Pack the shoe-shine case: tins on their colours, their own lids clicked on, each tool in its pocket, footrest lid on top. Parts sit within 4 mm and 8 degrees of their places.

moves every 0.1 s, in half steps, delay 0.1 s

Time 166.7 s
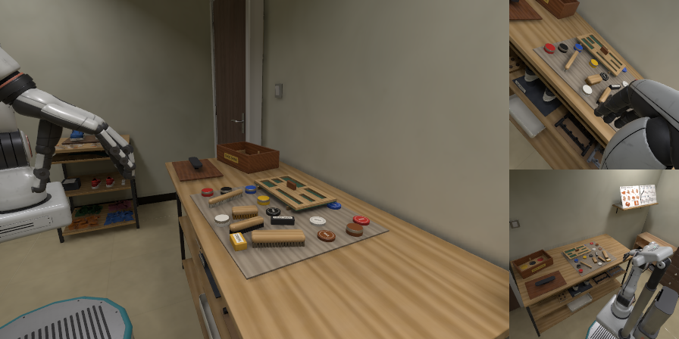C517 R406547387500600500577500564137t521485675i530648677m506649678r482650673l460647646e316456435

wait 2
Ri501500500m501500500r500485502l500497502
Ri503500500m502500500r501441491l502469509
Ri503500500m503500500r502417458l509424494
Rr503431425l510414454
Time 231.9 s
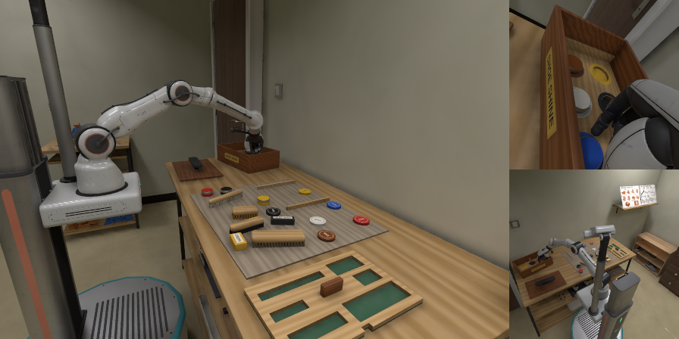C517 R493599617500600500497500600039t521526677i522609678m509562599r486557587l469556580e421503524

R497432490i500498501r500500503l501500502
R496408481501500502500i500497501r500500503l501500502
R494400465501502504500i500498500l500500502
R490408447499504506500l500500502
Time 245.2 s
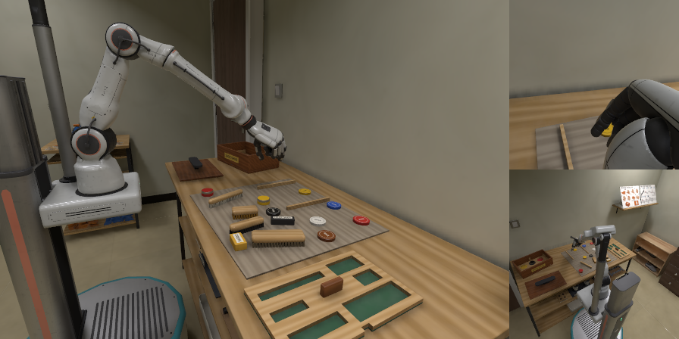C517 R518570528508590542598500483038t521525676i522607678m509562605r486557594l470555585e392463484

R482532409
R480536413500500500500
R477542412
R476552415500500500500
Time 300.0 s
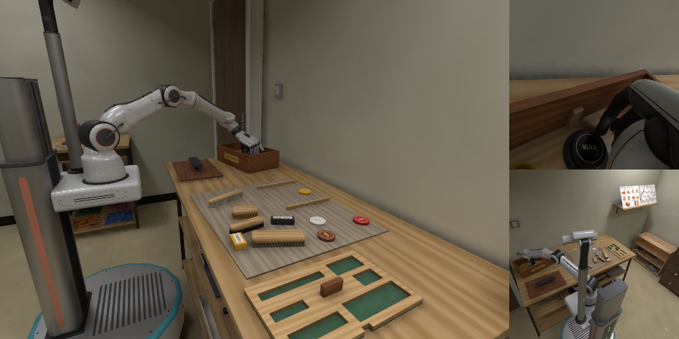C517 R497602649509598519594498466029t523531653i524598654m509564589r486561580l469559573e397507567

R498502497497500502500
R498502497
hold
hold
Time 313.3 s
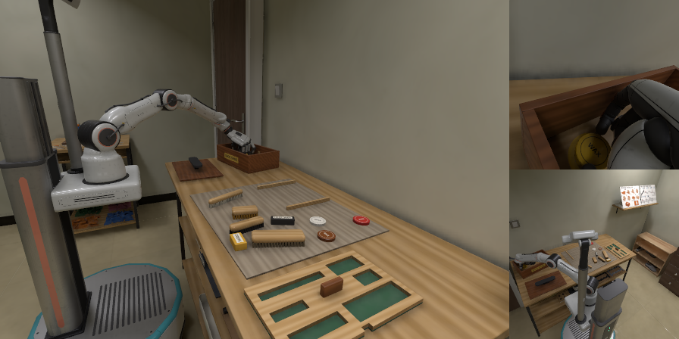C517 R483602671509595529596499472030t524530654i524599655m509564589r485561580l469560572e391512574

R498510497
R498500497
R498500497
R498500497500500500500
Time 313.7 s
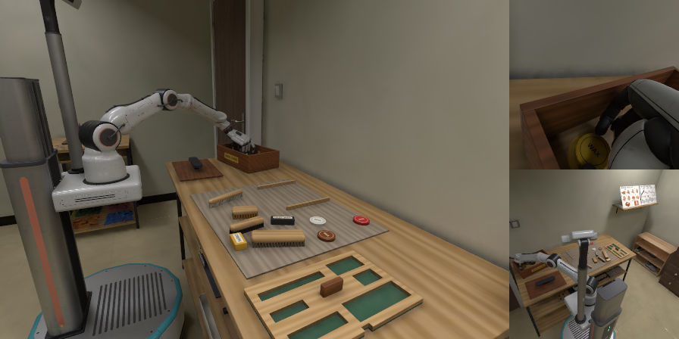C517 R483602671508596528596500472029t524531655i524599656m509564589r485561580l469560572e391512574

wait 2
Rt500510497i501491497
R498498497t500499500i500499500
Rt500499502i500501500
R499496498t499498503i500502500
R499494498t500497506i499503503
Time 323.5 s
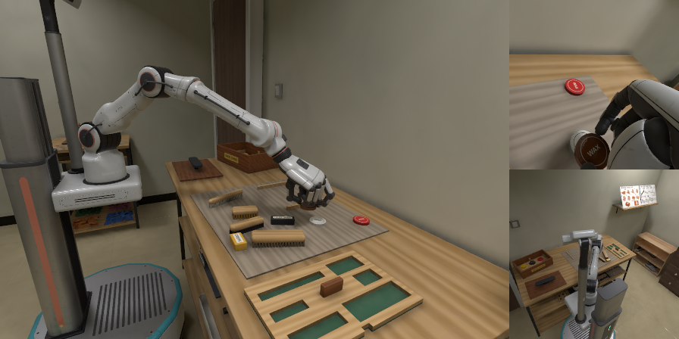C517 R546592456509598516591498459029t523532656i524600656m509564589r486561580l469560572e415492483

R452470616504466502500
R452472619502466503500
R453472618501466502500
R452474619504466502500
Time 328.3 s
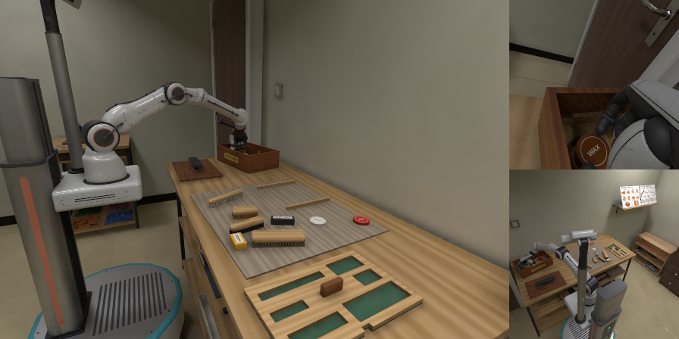C517 R463597657481598502504499600029t523532656i524600656m509564589r486561580l469560572e406504557

R498510497t501519493i503483493
R498514497
R498514497
R499514498
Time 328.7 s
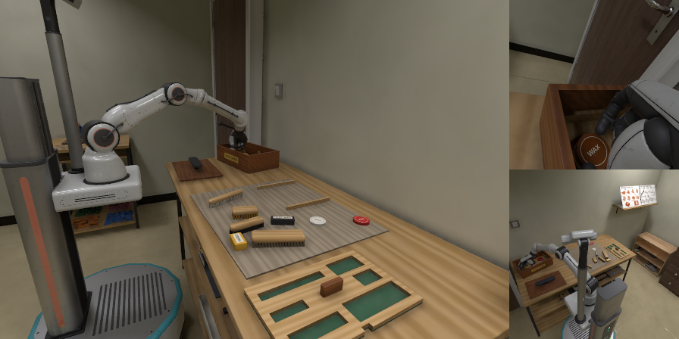C517 R463599657481598501504499600029t523532656i524600656m509564589r486561580l469560572e406505557

R499518498
R499522498
R499530496
R499538496
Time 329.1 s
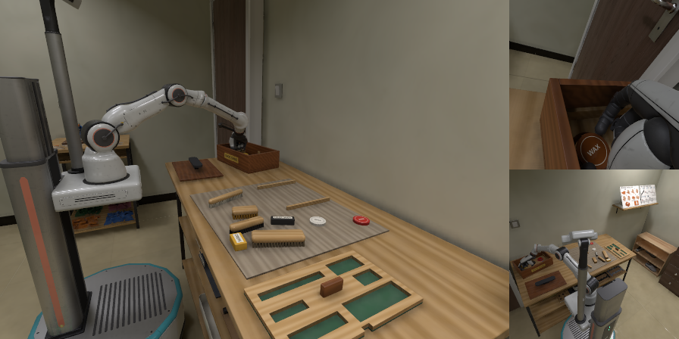C517 R463602657481598502504499600029t524532655i525600656m509564589r486561580l469560572e406506558

R498542497
R496544495
R496546495
R496540495
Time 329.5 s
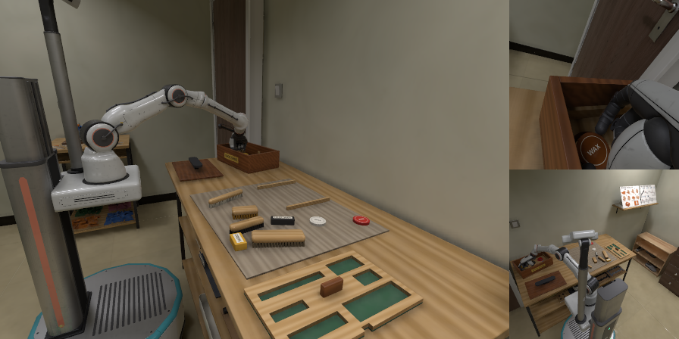C517 R463603658482598503504498600030t525531653i525600654m509564589r486561580l469560572e407507558

R496528495
R496516495
R496504495
R496500495
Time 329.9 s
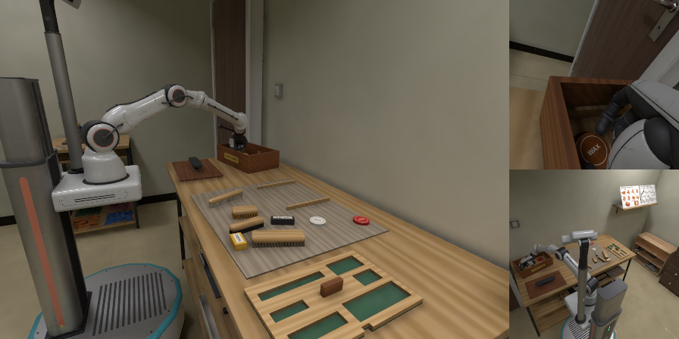C517 R463602657481598502504499600030t525531654i525600655m509564589r486561580l469560572e407507558

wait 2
R498500497t500514496i501486496
R498498497t500505499i500495499
Rt500499500i500500501
R499496496t500498500i500501503
R498494497t500497500i500502504
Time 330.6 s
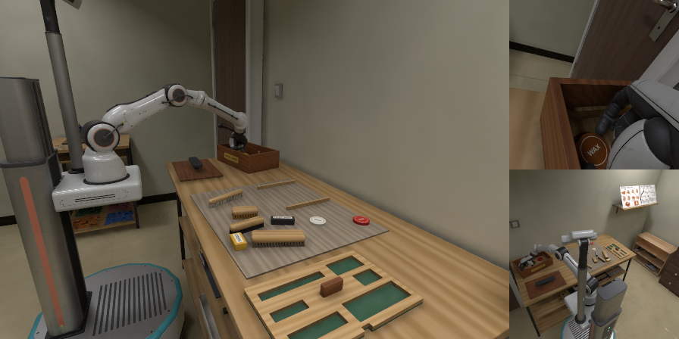C517 R463602657481598502504499600029t524532655i524600656m509564589r486561580l469560572e406506558

R498494497t499497502i499503505
R499494498t499496506i500501506
R500492497t496497506i499503507
Rt497498503
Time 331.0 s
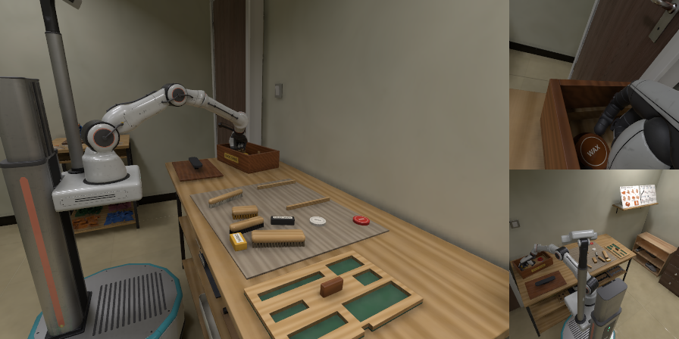C517 R463601657481598502504499600035t523527659i524603663m509564589r486561580l469560572e406506558

Rt498500501i500502501
R499498498i500500497m500499506r500499502l501498504
Rt501501501i499500497m500499508r500497509l500498504
R499494498t502500502i499500499m500500508r500499507l501497508
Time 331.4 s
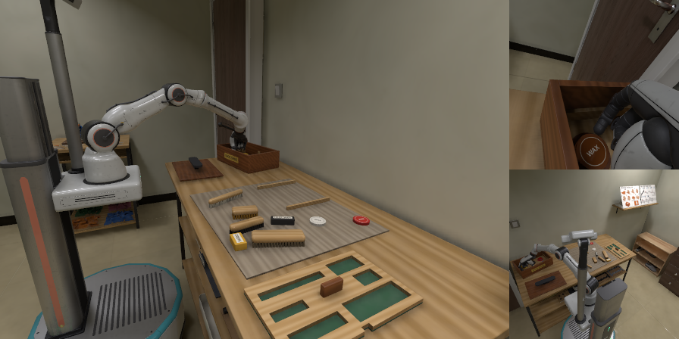C517 R463601657481598502504499600036t520526661i523605665m509563593r486560582l469558574e406506558

R499480498t501500501m500500508r500499504l500499505
R502460496t500500501m500499507r500500503l500500504
R506430488m500499506l500500502
R512408476500504497500i499500500r500500503l501500502
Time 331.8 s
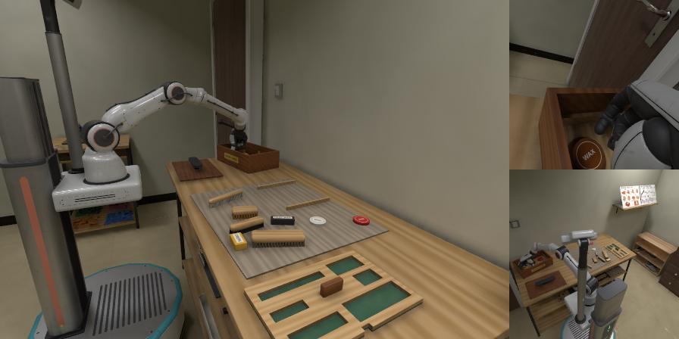C517 R463595657481598502504499600036t521527663i522605664m509562603r486558589l469557581e406504557

R526402458499508496500r500500503l501500502
R539412438498510494500r500500503l501500502
R553430420498512491500r500499502l500499502
R562448406498516491500r500499502
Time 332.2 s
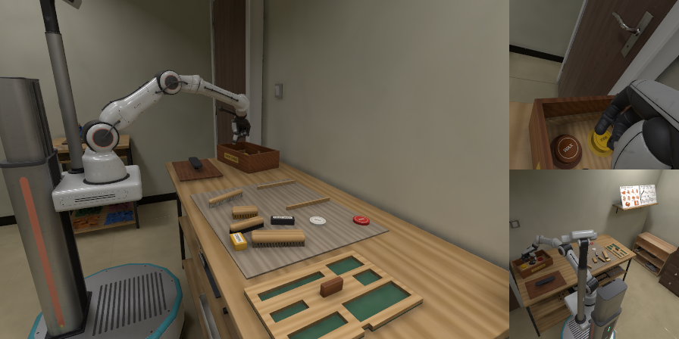C517 R471575647485599503510499599036t521527663i522605664m509562605r486558592l470556583e403493550

R568464394497518490500
R570480393496518488500
R571494392496518488500l501500500
R571506392494518489500
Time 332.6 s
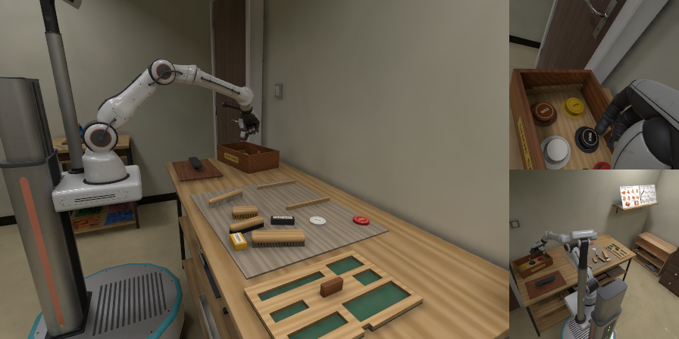C517 R486569624494600503524498597036t521527663i522605664m509562605r486557594l469556584e401483538

R570514393494518489500
R568522394494518489500
R569532396493518488500
R569540398493518488500
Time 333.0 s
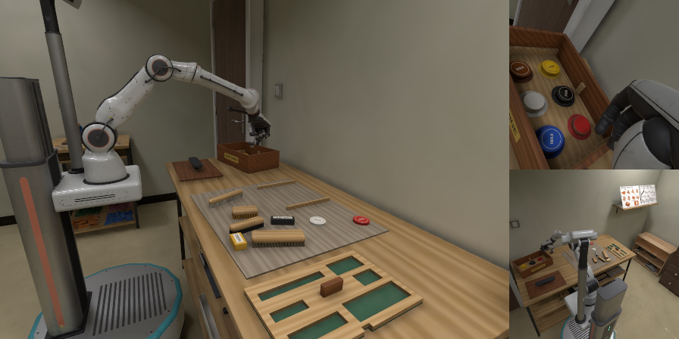C517 R502573601502600500537499593036t521527663i522605664m509562605r486557594l470556584e402480529

R564550402494518489500
R557556412494516489500
R546560428494512492500
R531558452495508494500
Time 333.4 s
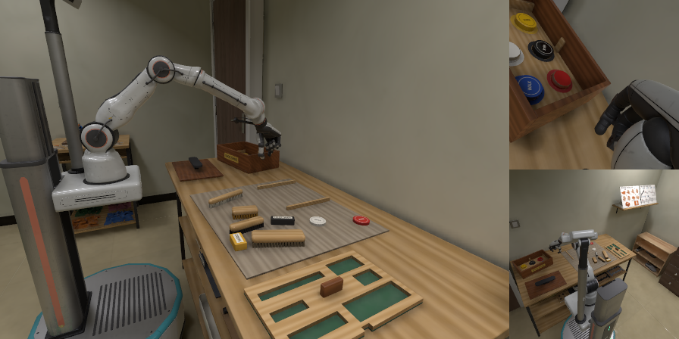C517 R517584580509600496549499587036t521527663i522605664m509562605r486557594l470556584e407482524

R516546475
R504530489498502497500
R500512497
hold
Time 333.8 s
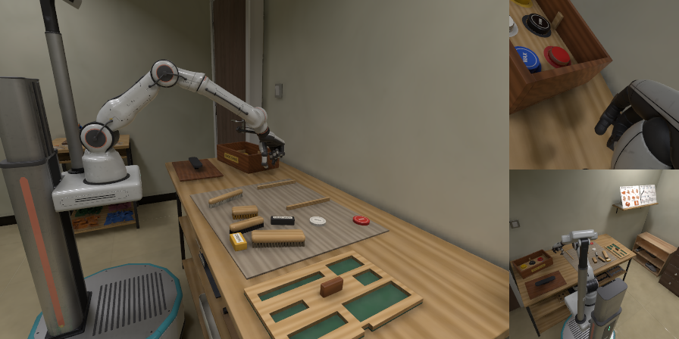C517 R520593575511599494551499586036t521527663i522605664m509562605r486557594l470556584e410485522

hold
hold
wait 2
R497500502
hold
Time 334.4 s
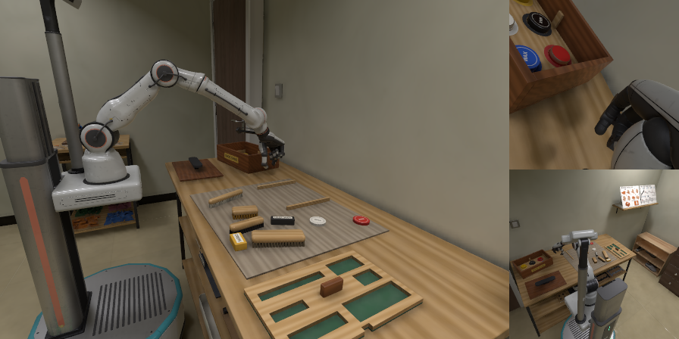C517 R521593575511599494551500586036t521527663i522605664m509562605r486557594l470556584e410486522

hold
hold
B500496500
B500486500
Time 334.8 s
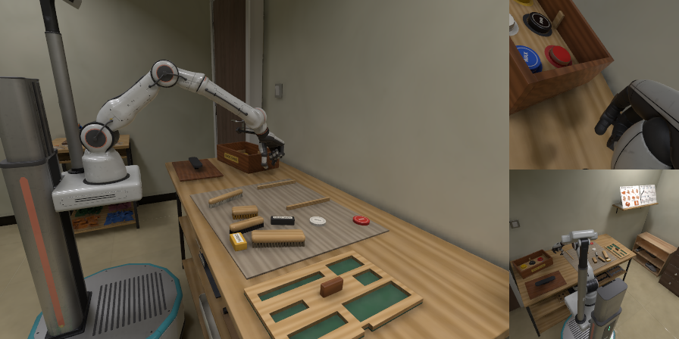C517 R520593575511599494551500586036t521527663i522605664m509562605r486557594l470556584e410486523

B499471500
B499457500
B499448500
B499443500
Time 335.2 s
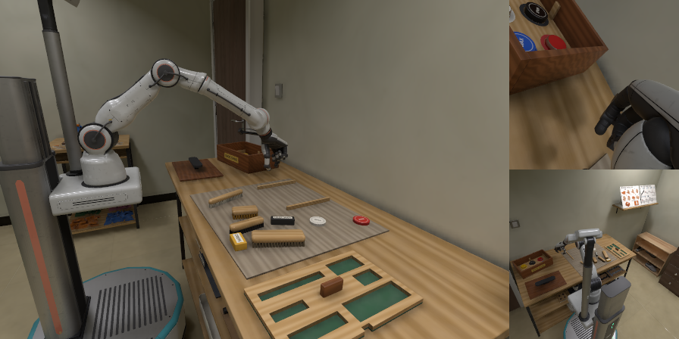C517 R525593565511599493551500586036t521527663i522605664m509562605r486557594l470556584e415486512

B499444500
B499448500
B499457500
B499470500
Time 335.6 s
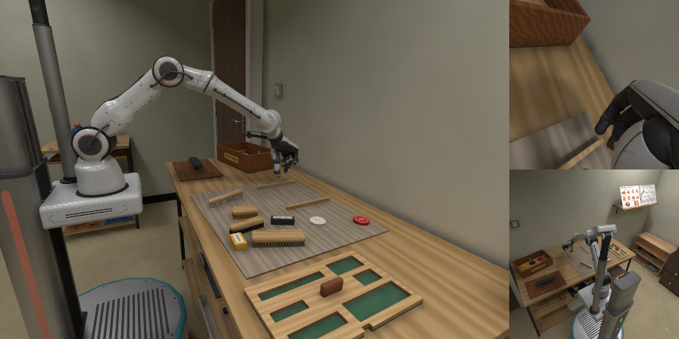C517 R535593542511599494551499586036t521527663i522605664m509562605r486557594l470556584e425486490

B500485500
hold
hold
hold
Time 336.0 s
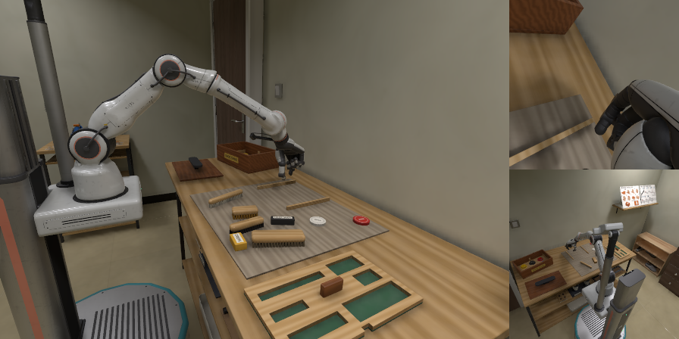C517 R538593535511599494551499586036t521527663i522605664m509562605r486557594l470556584e428486482

hold
hold
hold
hold
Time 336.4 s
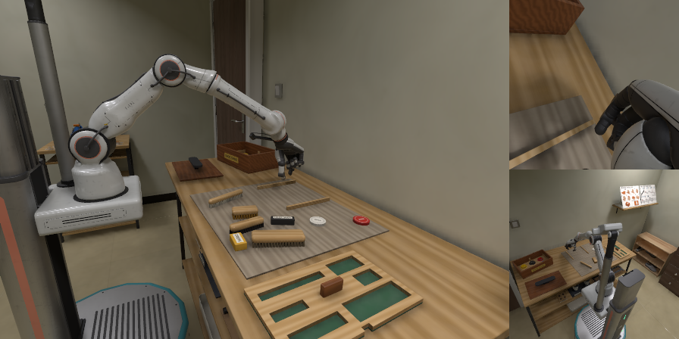C517 R538593535511599494551500586036t521527663i522605664m509562605r486557594l470556584e428486482

R508498484499502498500t501503496i501498496
R520498467498506497500t500503499i500497499r500500499
R538500441498510494500t501502497i501499497r499500500
R553500418496516491500t500502500i500498500r500500499
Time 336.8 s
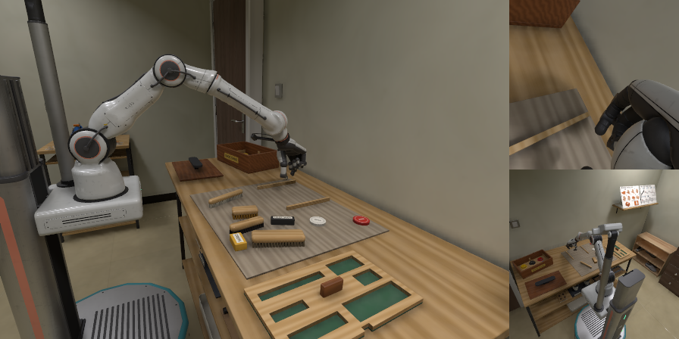C517 R541593530513599492554500584032t522529661i522603662m509562605r486557594l470556584e429486481

R566500398493518490500t500500498i500501498r500500501
R569500396493518490500i500501499
R571502394493520490500
R571504394492520489500
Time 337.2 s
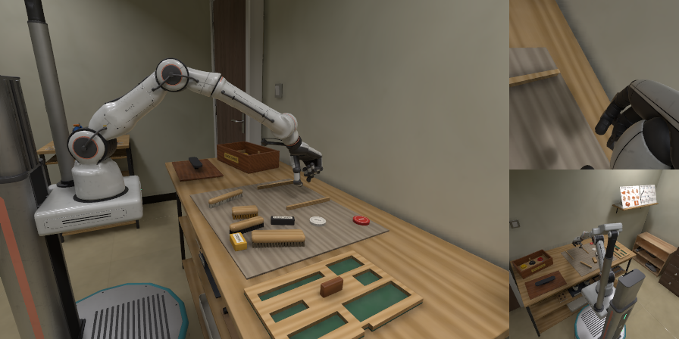C517 R556594508517597486565500576032t522530659i522603660m509562605r486557594l470556584e433489475

R572504393489520488500
R572504393489520488500
R574504395489520488500
R572508396490518490500
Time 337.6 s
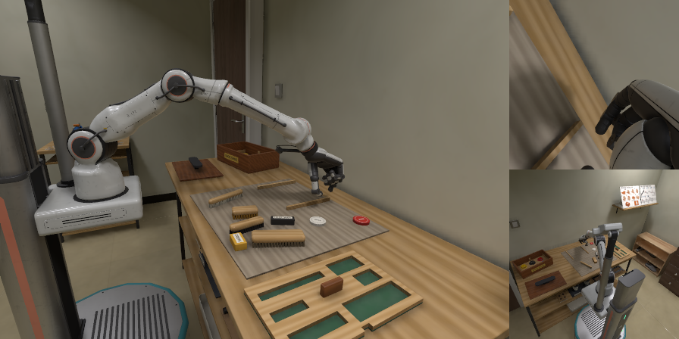C517 R573595484521595477576500566032t522530659i522604660m509562605r486557594l470556584e439497469

R572510399488518491500
R567512402488518491500
R559514416490516490500
R546516435491512492500
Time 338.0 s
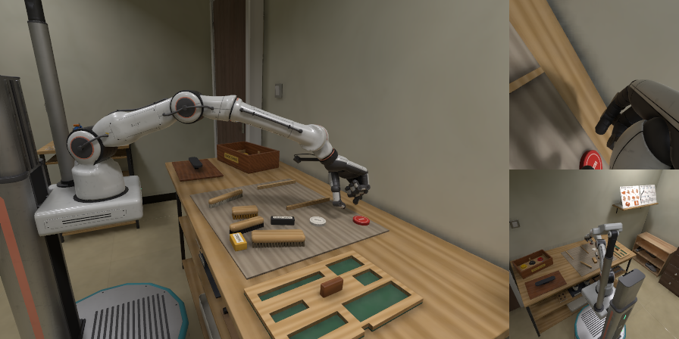C517 R588598461521592467584500555032t522530659i522604660m509562605r486557594l470556584e447513463

R530514460492508493500
R514512479
R505506494
hold
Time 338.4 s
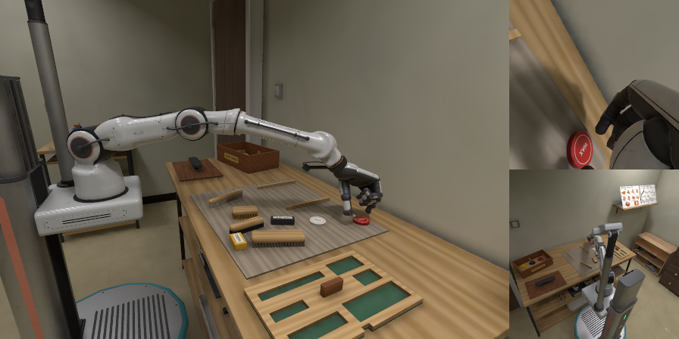C517 R594601453522590463586500550032t522530659i522604660m509562605r486557594l470556584e451526461

hold
hold
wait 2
R498496501
hold
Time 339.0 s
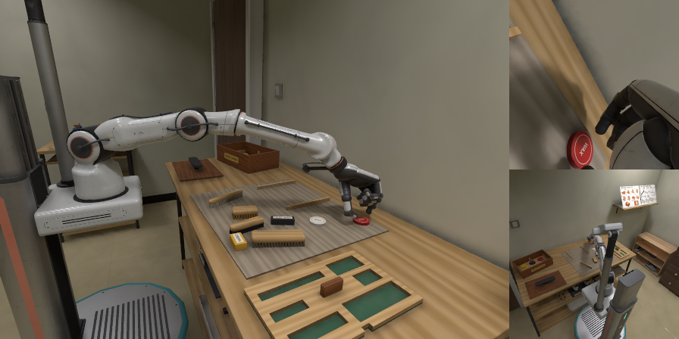C517 R594602453522590463586499550032t522530659i522604660m509562605r486557594l470556584e451526461

hold
hold
R497506502
R496516505499502498500
R496520505
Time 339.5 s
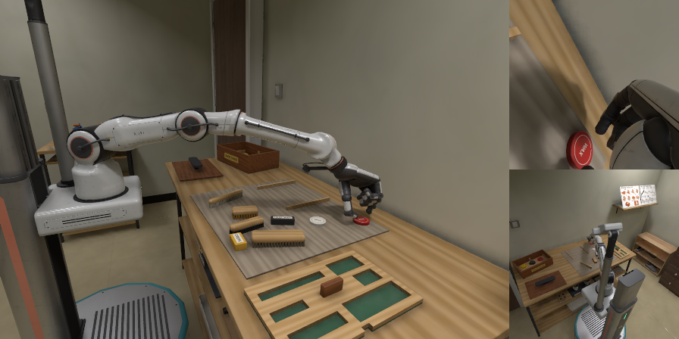C517 R594602453522590463586499550032t522530659i522604660m509562605r486557594l470556584e451527461

R497516502
R499508498
hold
hold
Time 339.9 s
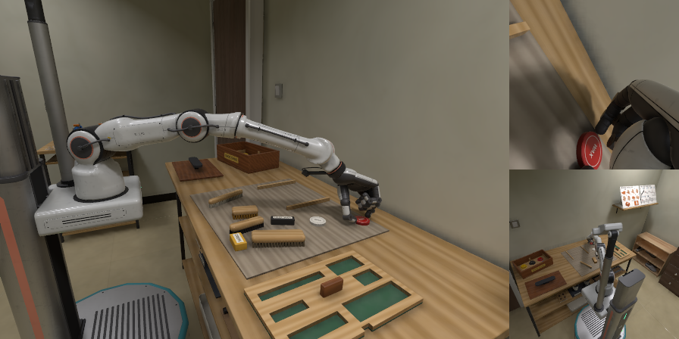C517 R594606454523590462587499550032t522530659i522604660m509562605r486557594l470556584e452528461

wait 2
Rt501502495i501497496
Rt501504495i501495496
Rt501504497i501495497
Rt501503499i501496499
Rt500503500m500500499r500500498l500500499
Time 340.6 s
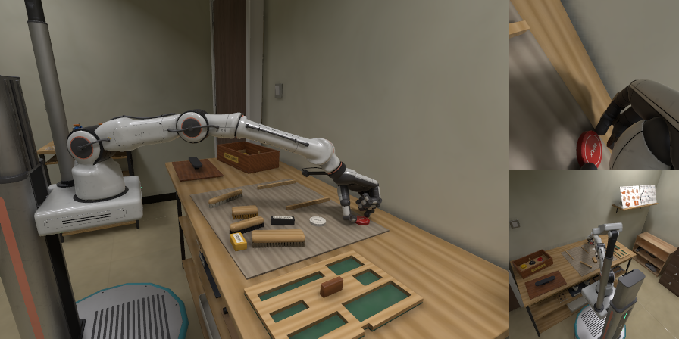C517 R594606454523590462587499550028t523532655i523600657m509562605r486557594l470556584e452528461

Rt501508498i501493497m500500495r500500496l500500496
Rt501513497i502489495r500500496l501500496
Rm500500495r500500496l501501496
Rt501513496i502488496m500500496r500500496l501501496
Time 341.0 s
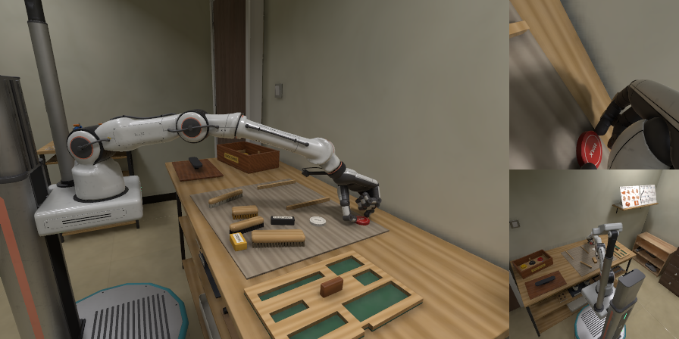C517 R594606454523590462587499550028t523532655i524600656m509562601r486557591l470556581e452528461

Rm500500496r500500496
Rm500500496r500501496l500501497
R497496502m500500496r500501496l500501497
R491488512500498500500m500500496r500501496l500501497
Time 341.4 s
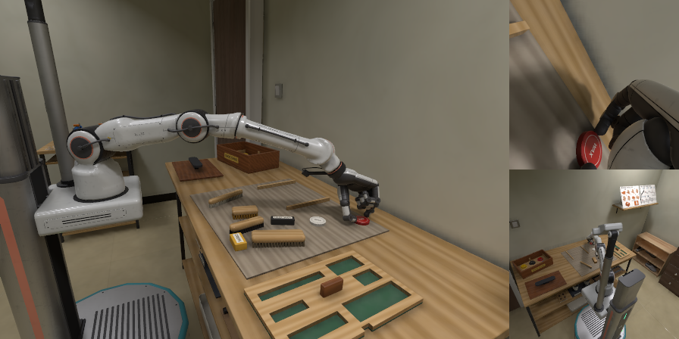C517 R594606454523590462587499550028t523532656i524600656m509562596r486557586l470557577e452528461

R483476528500496500500m500500496r499501496l500501497
R470462557500490500500
R458456584500486500500m500501497r499502498l500501498
R448456601500484500500
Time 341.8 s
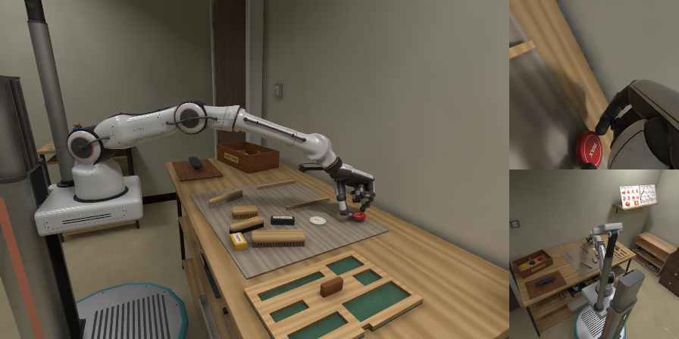C517 R591602460524590463585499553028t523532656i524600656m509562591r486558581l469558573e449519463

R445458606501482502500
R444460609500482503500m500501500r500502499
R444460612500482503500
R444462612501482502500
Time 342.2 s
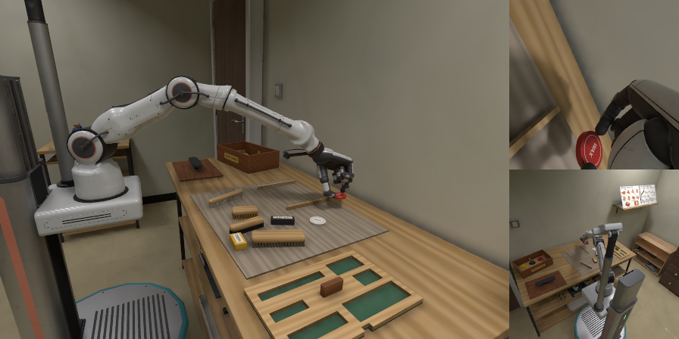C517 R580593483529589466577499564028t523532656i524600656m509563589r486560580l469559572e441501471

R445464614501482502500
R445466614501480502500
R445466614501480502500
R444468612502482503500
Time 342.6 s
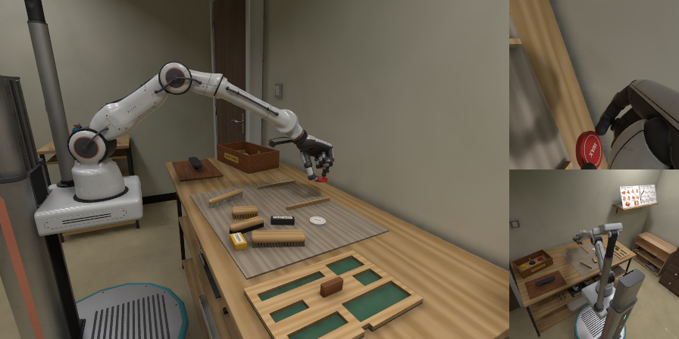C517 R569585509534589470567499574029t523532656i524600656m509564589r486561580l469559572e433490479

R444468615502482503500
R444470615501480502500
R445472614501480502500
R444474615501480502500
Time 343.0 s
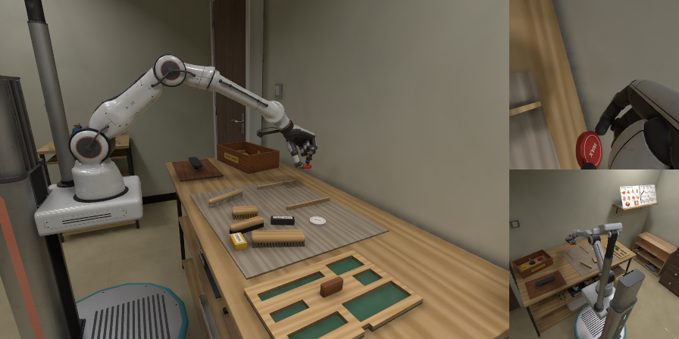C517 R557579534538589476556499583029t523532656i524600656m509564589r486561580l469559572e426485486

R445474614501480502500
R444476615501480502500
R445478614501482502500
R445480614501482502500
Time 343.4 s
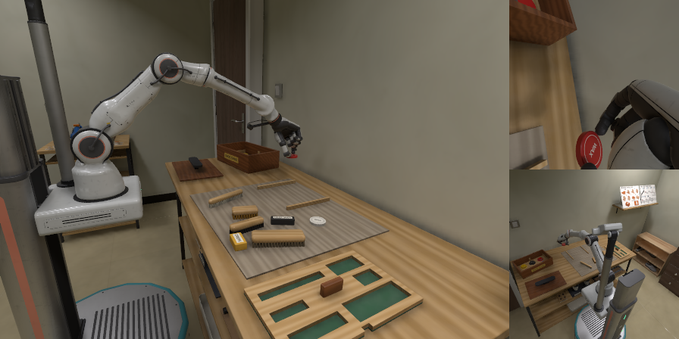C517 R545574559540589481543500590029t523532656i524600656m509564589r486561580l469559572e421483494

R445482614503480500500
R447486612503480500500
R445488614503480500500
R444494612503480500500
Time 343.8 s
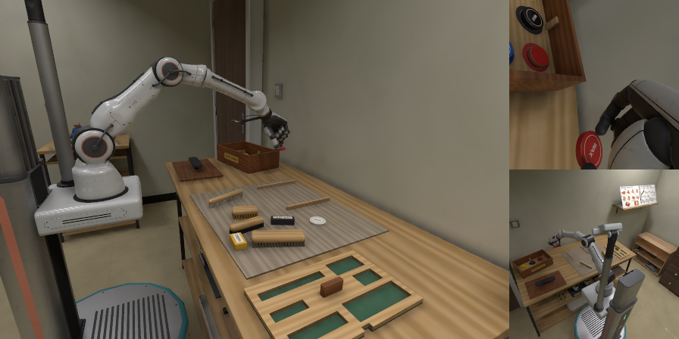C517 R533570585543590487529500596029t523532656i524600656m509564589r486561580l469559572e418485503

R444500612501480502500
R445508614501480502500
R447516610502482499500
R455530594503484498500i501489497
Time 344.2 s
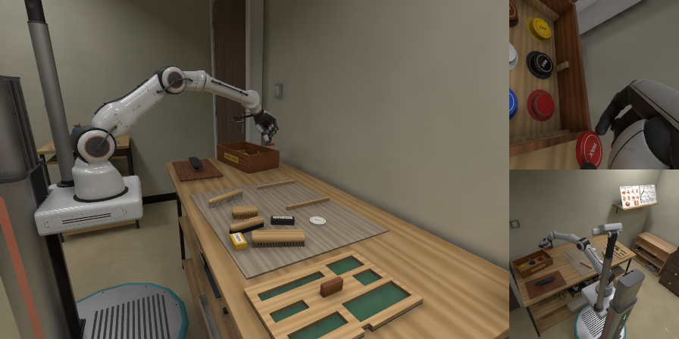C517 R520570611543590493515501599029t523532656i524600656m509564589r486561580l469559572e417493513

R462542576503486500500
R476558548503490500500
R488566527
R496572508
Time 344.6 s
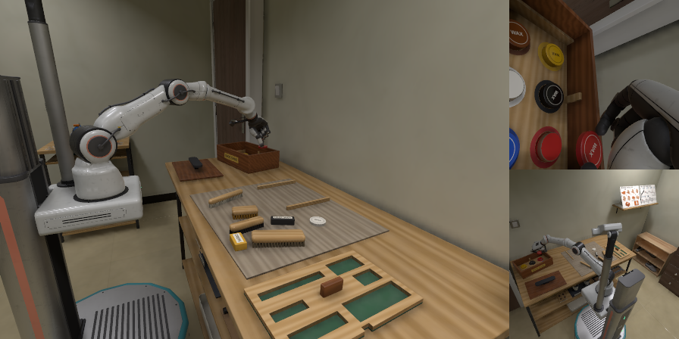C517 R512580629544590497505501600028t523533655i523600657m509564589r486561580l469559572e418503522

R499570498503498500500
R499554496
R502532496
R500510497
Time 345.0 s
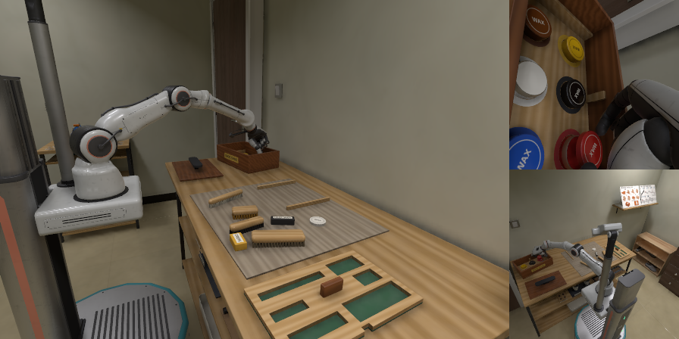C517 R511595631544590499503500600028t523533655i523600657m509564589r486561580l469559572e419509524

hold
R498498497
hold
R499500496t502515495i502486495
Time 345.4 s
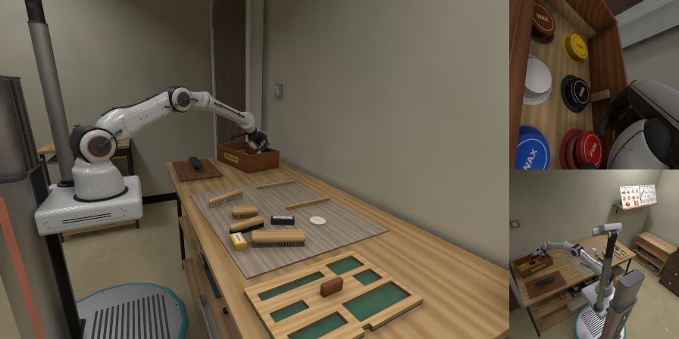C517 R512597631544590499503499600028t523533655i523600657m509564589r486561580l469559572e419509524

R501504494t502518493i503483493
R501510494
R502514496t502519493
R500514497i503482493
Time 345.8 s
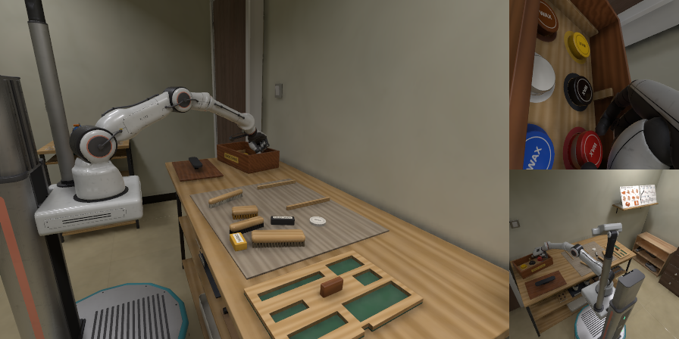C517 R512599630544590499503499600028t523533655i523600657m509564589r486561580l469559572e420510524

R499514498
R498518497
R498526497
R498536497
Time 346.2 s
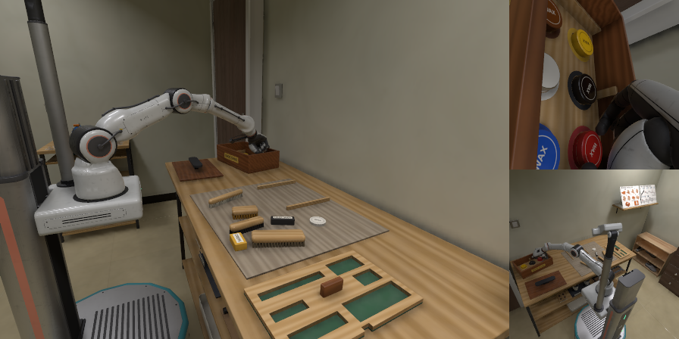C517 R512601630544590500504499600028t523533655i523600657m509564589r486561580l469559572e420511525

R496544495
R498548494
R497548492t503520495
hold
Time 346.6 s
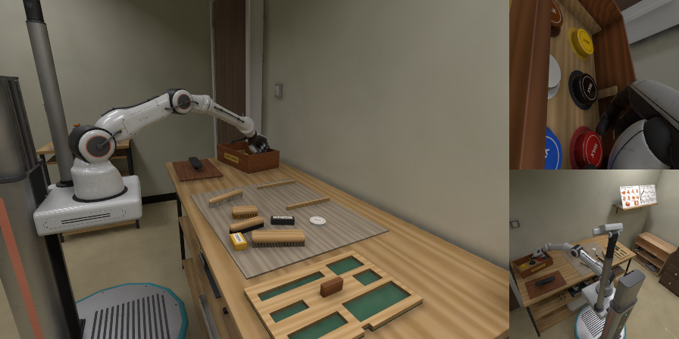C517 R512602631545589501504497600030t521531654i524600655m509564589r486561580l469559572e420512525

R498536494
R497524492
R497514492
R498504494497500502500
